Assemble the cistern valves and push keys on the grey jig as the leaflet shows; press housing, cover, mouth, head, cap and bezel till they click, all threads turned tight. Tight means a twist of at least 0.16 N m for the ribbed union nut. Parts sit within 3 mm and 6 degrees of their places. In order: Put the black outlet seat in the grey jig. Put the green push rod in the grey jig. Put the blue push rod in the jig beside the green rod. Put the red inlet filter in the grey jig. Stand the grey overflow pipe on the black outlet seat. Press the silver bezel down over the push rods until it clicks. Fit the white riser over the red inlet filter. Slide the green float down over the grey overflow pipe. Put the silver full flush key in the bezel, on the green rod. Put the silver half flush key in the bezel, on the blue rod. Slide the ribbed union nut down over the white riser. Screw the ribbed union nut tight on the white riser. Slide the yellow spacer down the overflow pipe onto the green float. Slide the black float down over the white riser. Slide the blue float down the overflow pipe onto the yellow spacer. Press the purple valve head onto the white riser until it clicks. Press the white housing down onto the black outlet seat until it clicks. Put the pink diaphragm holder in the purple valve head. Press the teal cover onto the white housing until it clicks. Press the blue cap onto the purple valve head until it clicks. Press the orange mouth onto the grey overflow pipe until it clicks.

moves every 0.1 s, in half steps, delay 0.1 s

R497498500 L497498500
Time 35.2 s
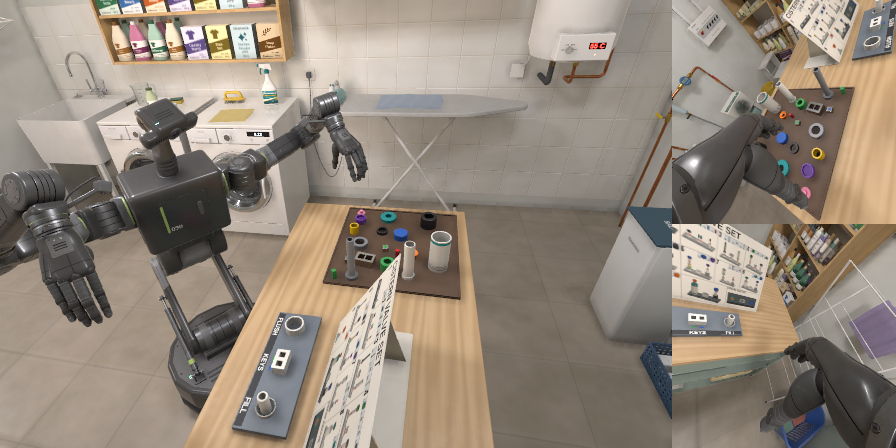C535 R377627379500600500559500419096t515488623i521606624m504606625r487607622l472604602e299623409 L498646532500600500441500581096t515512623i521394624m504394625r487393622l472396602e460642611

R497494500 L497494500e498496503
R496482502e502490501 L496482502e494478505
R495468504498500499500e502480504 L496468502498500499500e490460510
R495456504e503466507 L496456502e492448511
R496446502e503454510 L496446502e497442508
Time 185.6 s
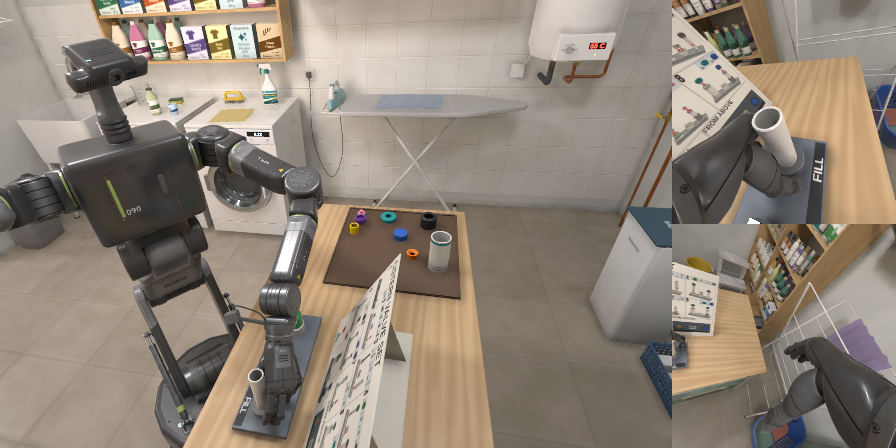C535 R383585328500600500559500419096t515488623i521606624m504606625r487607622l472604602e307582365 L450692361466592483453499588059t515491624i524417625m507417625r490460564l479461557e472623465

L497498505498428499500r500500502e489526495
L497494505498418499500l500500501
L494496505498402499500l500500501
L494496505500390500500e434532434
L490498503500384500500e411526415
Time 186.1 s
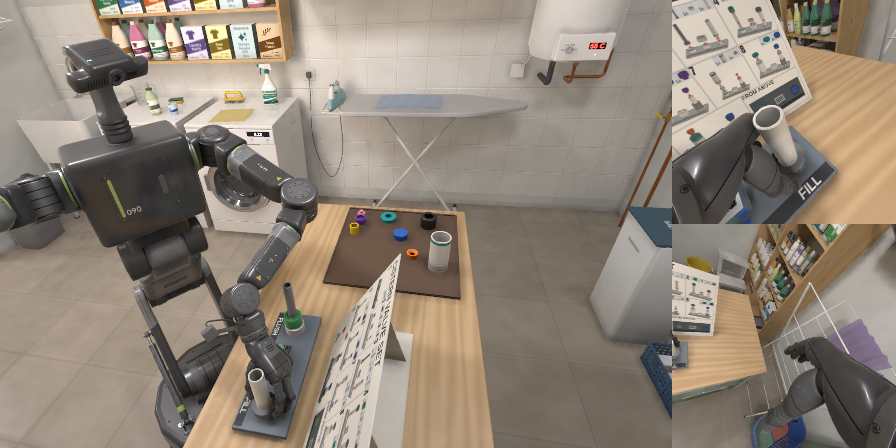C535 R383585329500600500559500419096t515488623i521606624m504606625r487607622l472604602e307582365 L450692361487592463406500533059t515490624i524417625m507416625r490460566l479461559e464631458

L490498503501386498500e395520410
L489498502501390498500e379518414
L490498503501402498500e376510422
L492500504502422501500e388500437
L495500504502444501500
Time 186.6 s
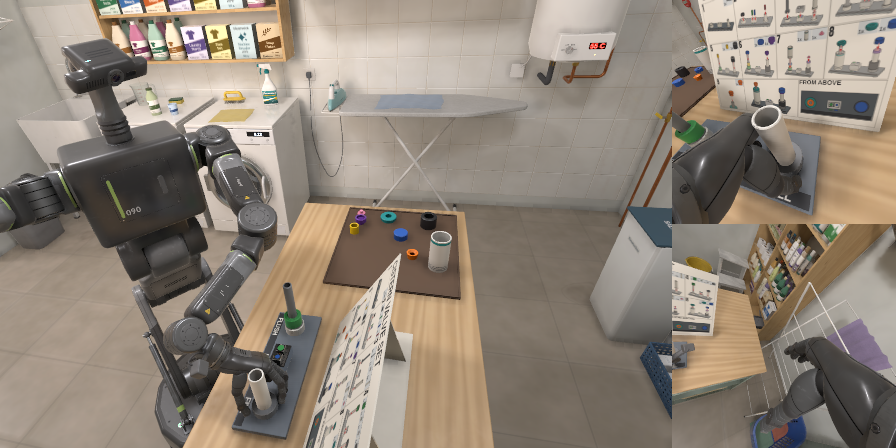C535 R383586328500600500559500419096t515488623i521606624m504606625r487607622l472604602e307583365 L449692361520592466414500449059t515490624i524417625m507416625r490460566l479461559e438634439

L498498506502470501500
hold
hold
hold
hold
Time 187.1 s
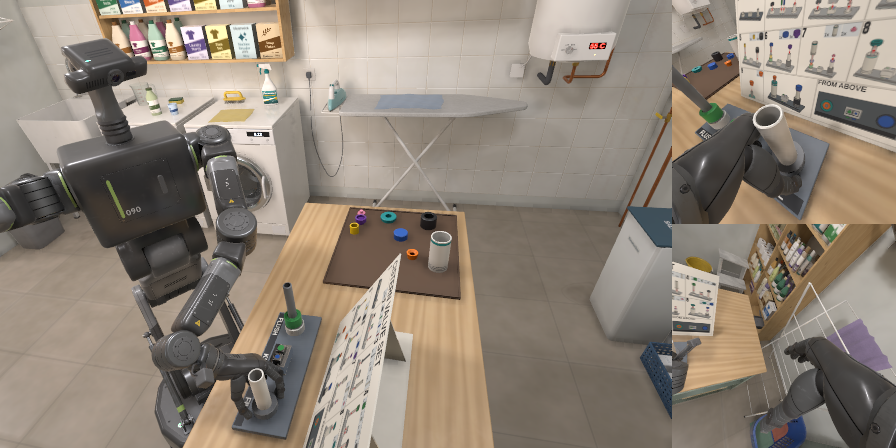C535 R383585329500600500559500419096t515488623i521606624m504606625r487607622l472604602e307582365 L449692361524592470421500438059t515490624i524417625m507416625r490460566l479461559e431633436

hold
Lt500496500i500504500m500504500
Lt500495500i500505500m500505500
Lt499495500i500505500m500505500
L500498503498504499500t499496500i499500500m500505500
L500496503498520499500t500496500m500499500
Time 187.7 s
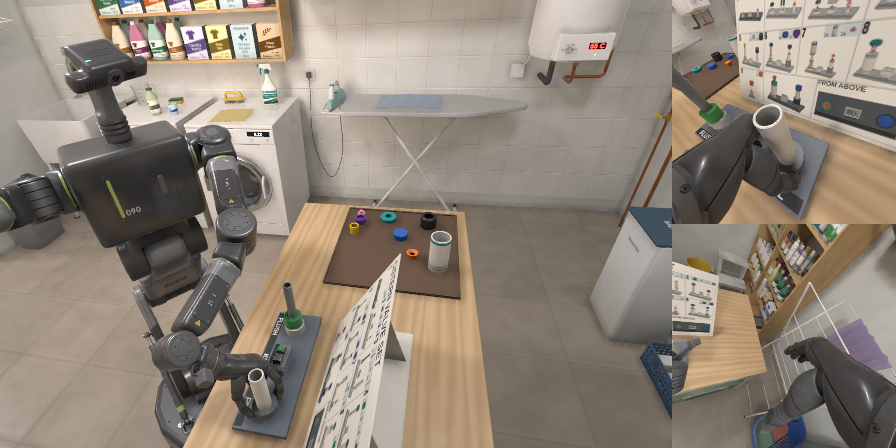C535 R383585328500600500559500419096t515488623i521606624m504606625r487607622l472604602e307582365 L449692361524592470421500439050t515486624i524420625m506421625r490460566l479461559e432634436

L502496504498540499500t500495500i500504500m500502500r500500499
L507498505500568500500t501489499i500508500m500506499r500500497l500499498
L509498504500590500500t501484498i500511499m500510498l501500497e614492567
L510498503499606502500r500500497l501499497e618482579
L512498501499612502500t501482497i499510499m500510498r500500497l501499497e607476584
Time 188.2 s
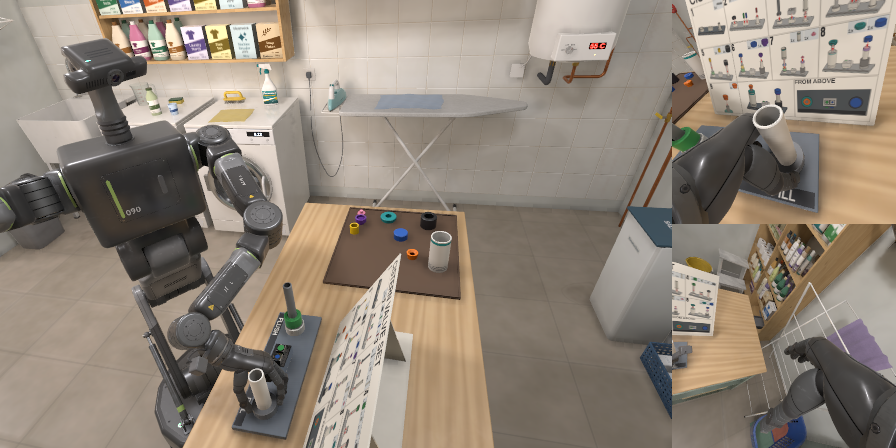C535 R383585329500600500559500419096t515488623i521606624m504606625r487607622l472604602e307582365 L449692361506592461401501486047t515484625i524422626m506422625r490460563l479461557e455633449

L510498500500614500500r500500497e591474582
L507498497500612500500r500500497l500500498e571470570
L505500496500602500500r500500497l500500498
L505500496499590502500e530458524
L502500497499574502500r500499498l500499498
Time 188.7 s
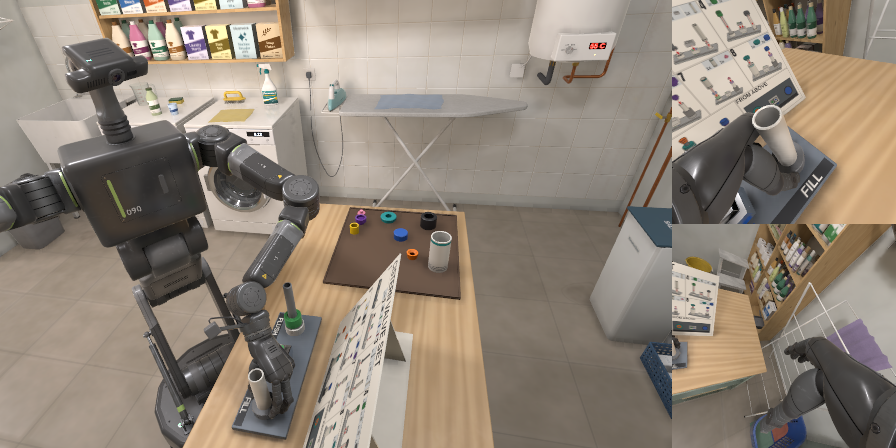C535 R383585329500600500559500419096t515488623i521606624m504606625r487607622l472604602e307582365 L450692361473592473429500571047t515484625i524423626m506422625r490460559l479460553e471625464

L502498497499560502500
L502498497500550500500
L501498496500544500500i499509498r500499499l500499499
L501498496498544499500
L501498496498550499500
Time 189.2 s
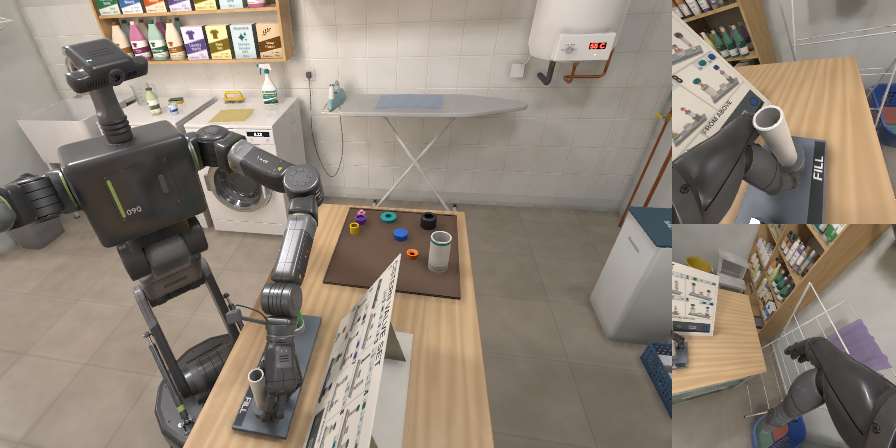C535 R383585329500600500559500419096t515488623i521606624m504606625r487607622l472604602e307582365 L450692361463592489470499596047t515485625i524423625m506423625r490459557l478459551e470623463

L501498496500554500500i499507499m500507498r499499499
L501498496499554502500
L501498496499550502500
L498498499499534502500
hold
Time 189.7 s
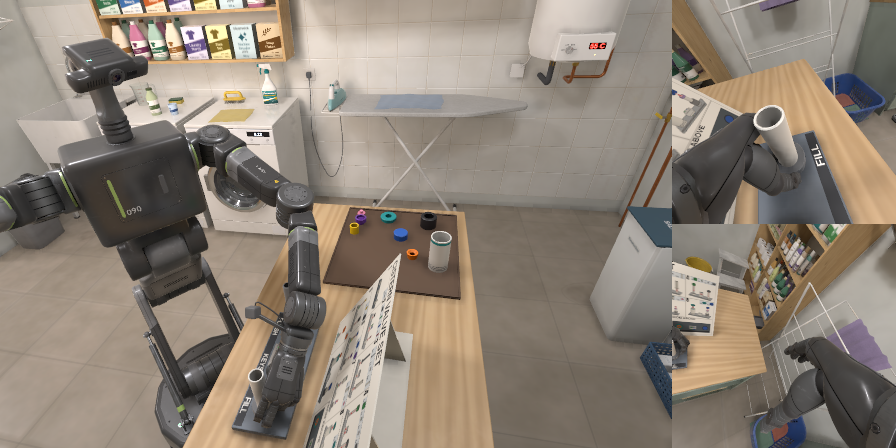C535 R383585329500600500559500419096t515488623i521606624m504606625r487607622l472604602e307582365 L450692360461592505513500599047t517486625i524424625m506424625r490458556l478458551e461632455

hold
L499496502
hold
Lt499489499i500504500m500503500
Lt500499500i500501500m500501500
Lt500501500i500499500m500499500
Lt500501500i500498500m500498500
L499498502500492500500t500501500i500497500m500497500
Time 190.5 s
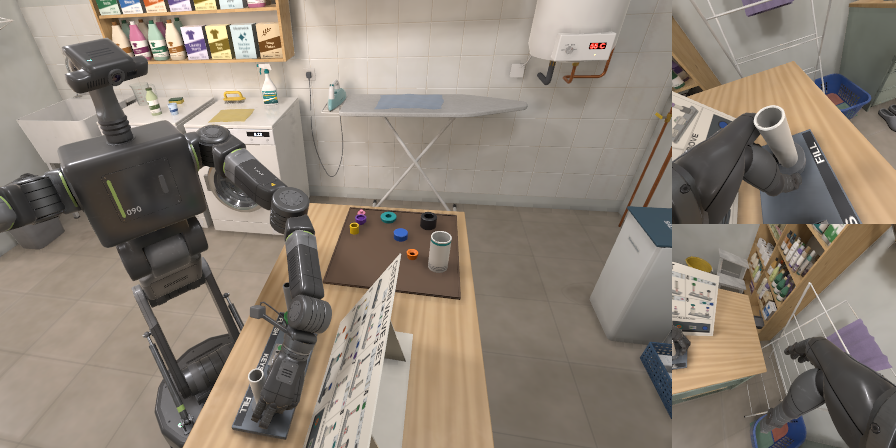C535 R383585328500600500559500419096t515488623i521606624m504606625r487607622l472604602e307582365 L450692360461592507517500599050t516489625i524423625m506423625r490458556l478458551e461632455

L500498503500474500500t500502500i500497500m500497500
L503498507501458498500t500503500i500495500m500495500r500501502l500501501
L500496510500450500500r500501504l501502505
L499496509498448499500t499500499m500497500l500501504
L499498509500450500500r500501506l500501503e523446512
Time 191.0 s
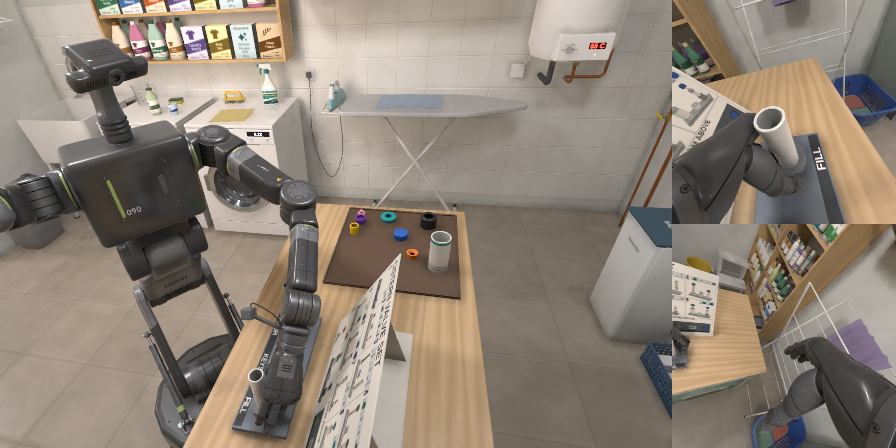C535 R383585329500600500559500419096t515488623i521606624m504606625r487607622l472604602e307582365 L450692360461592496488500599060t516492625i524417625m506418625r490459559l478460554e469627463

L498498506499452502500t499498500l501502503e514458505
L498498506499452502500r500501505e508482506
L495500507499450502500r500500502l501501502
L497496508500440500500r500500502l500500501e497536508
L498496506500430500500l500499501
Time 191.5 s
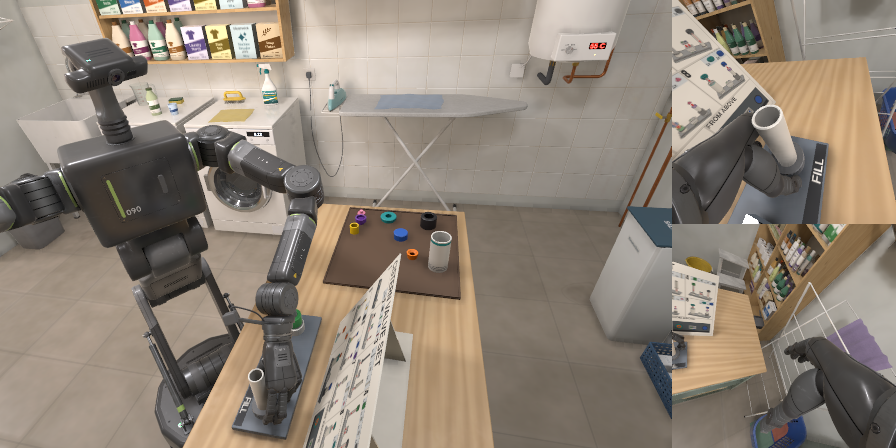C535 R383585328500600500559500419096t515488623i521606624m504606625r487607622l472604602e307582365 L450693361467592480448500585058t515490625i524417625m506417625r490460565l479462558e471624465

L498496506500414500500
L494496505500398500500l500499501e453536452
L491498506498386499500e429532427
L490498503500382497500e407528414
L489498502501386498500e389520408
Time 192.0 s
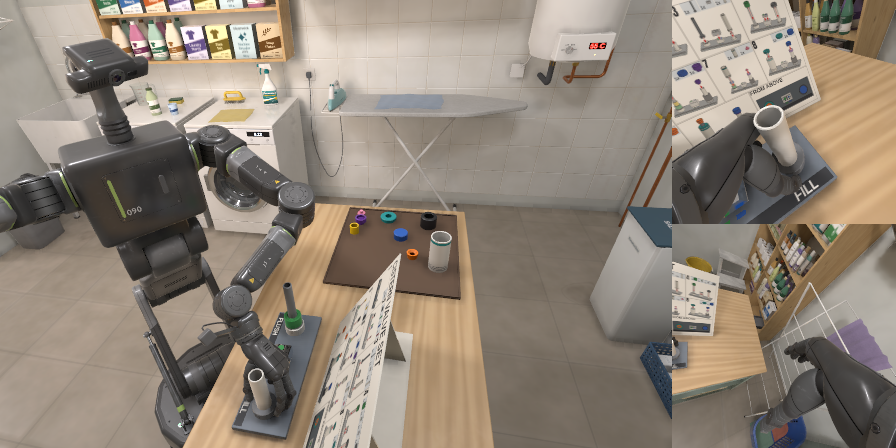C535 R383585329500600500559500419096t515488623i521606624m504606625r487607622l472604602e307582365 L450692361492592461402500520058t515490625i524417625m506417625r490460566l478461559e459633453

L489500502502392501500
L490500503502406501500
L494500505503426500500e391492439
L495500507503452500500e420486458
L499496504500478500500
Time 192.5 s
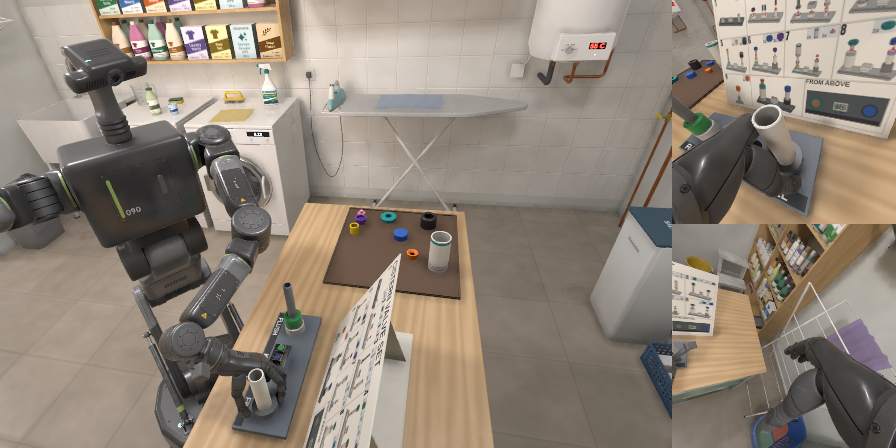C535 R383586328500600500559500419096t515488623i521606624m504606625r487607622l472604602e307582365 L449692361522592468417500444058t515490625i524417625m506417625r490460566l478461559e433634437

L499498504500494500500
hold
hold
hold
hold
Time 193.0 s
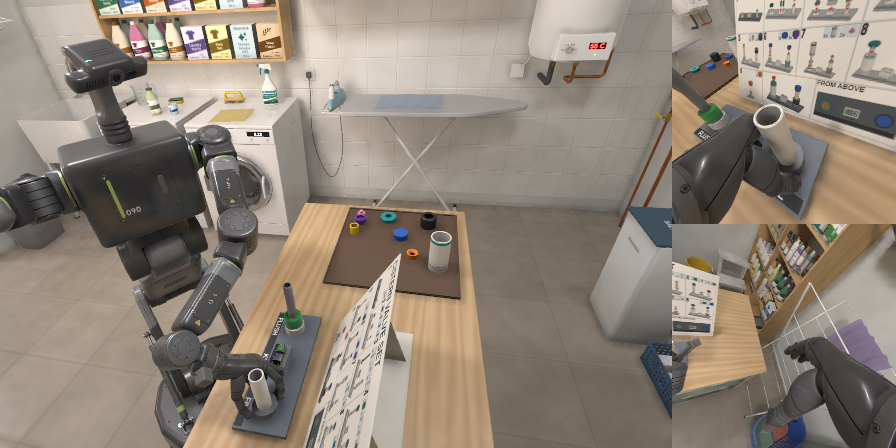C535 R383585329500600500559500419096t515488623i521606624m504606625r487607622l472604602e307582365 L449692361524592469421500439058t515490625i524417625m506417625r490460566l478461559e432634436

Lt500495500i500505500m500505501
hold
Li500505500m500505500
L500498503500502500500t500496500i500499500m500500499
L502498504500518500500t500496500
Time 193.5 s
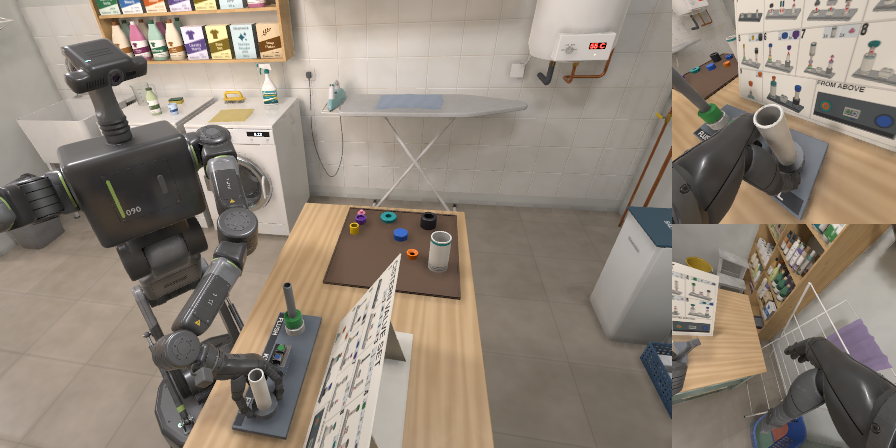C535 R383585328500600500559500419096t515488623i521606624m504606625r487607622l472604602e307582365 L449692361524592469421500439050t515486625i524420625m506421626r490460566l478461559e432634436

L504498505500540500500t500498500i499502500m500503500
L508498506499568502500t500493499i499507499m500507499r500500498l501500499
L510498507499590502500t500486497i499510499m500510498r500500497l501500497e616492568
L511498505500606500500t500484497m500510498e618482579
L509498501500610500500t501482497i500508499m500510498r500500497l501500497e604476581
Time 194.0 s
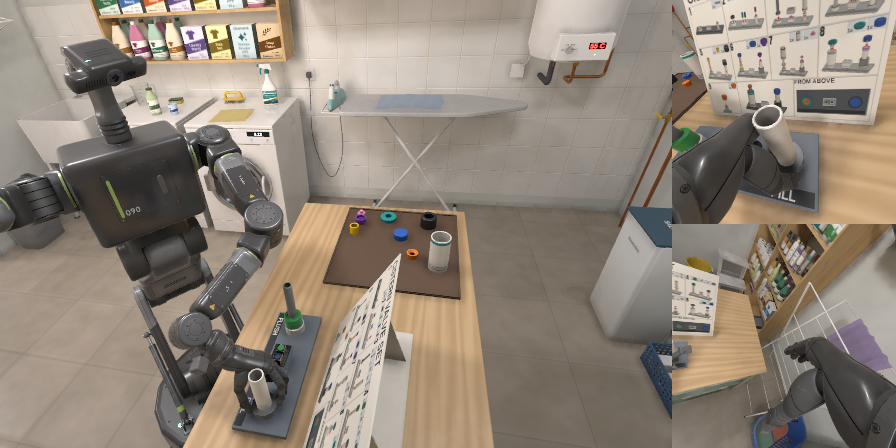C535 R383585329500600500559500419096t515488623i521606624m504606625r487607622l472604602e307582365 L449692361505592461401500487048t516485624i524423625m506422625r490460564l479461557e455633450

L508498499500614500500r500500497e590474581
L508498499500614503500t500481497m500509499l500500498
L507498497500600503500r500500497l500500498e547470551
L504500498499588502500e528458523
L504500498499574502500t500482497r500499497l500499498
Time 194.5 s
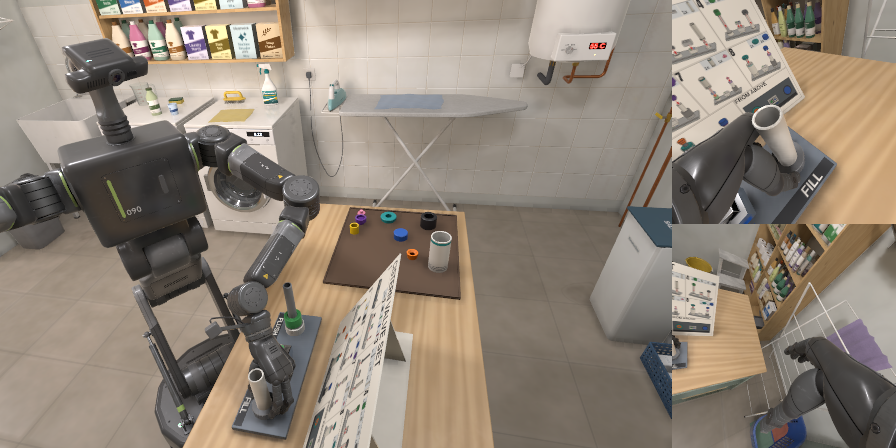C535 R383585329500600500559500419096t515488623i521606624m504606625r487607622l472604602e307582365 L450692361472592474430499571047t515484624i524423625m506422625r490460560l479461554e471625464

L504498498499560502500
L502498497499550502500
L503498495498546499500r500499498l500499499
L503498495498546499500
L503498495500550500500
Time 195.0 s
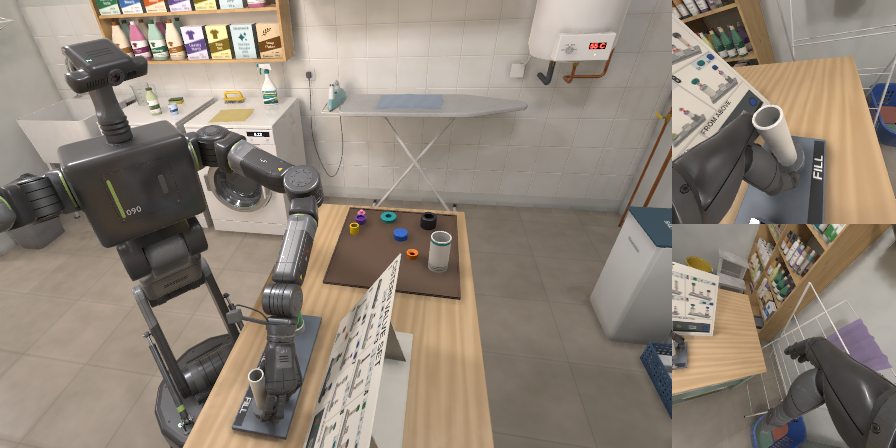C535 R383585329500600500559500419096t515488623i521606624m504606625r487607622l472604602e307582365 L450692361463592489472500596047t515485624i524423625m506423625r490459557l478459552e470624463

L502498494500554500500t500482497r500499499l500499499
L501498496499554502500
L501498496499548502500
L500498497499530502500
hold
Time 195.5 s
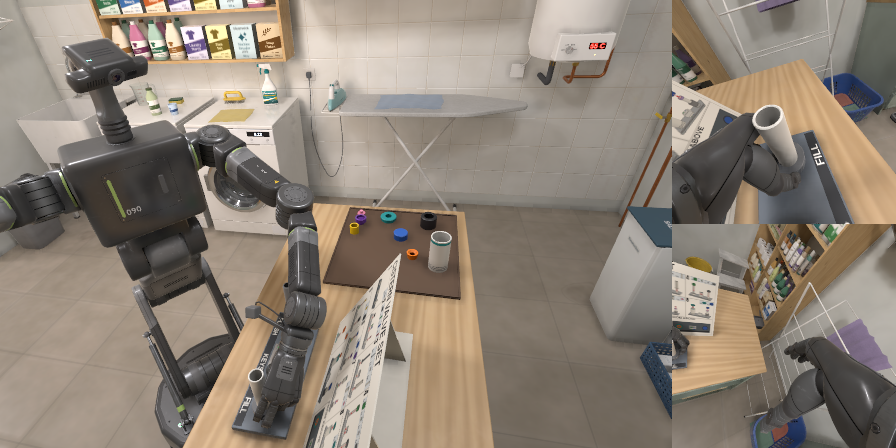C535 R383585329500600500559500419096t515488623i521606624m504606625r487607622l472604602e307582365 L450692360462592505514500599047t516486624i524424625m506424625r490458556l478458551e461632455

hold
Lt498481497i499505499m501507498r499499500
hold
Lt499490499i499503500m500503499
Lt501500500i500501500m499500500r501501500
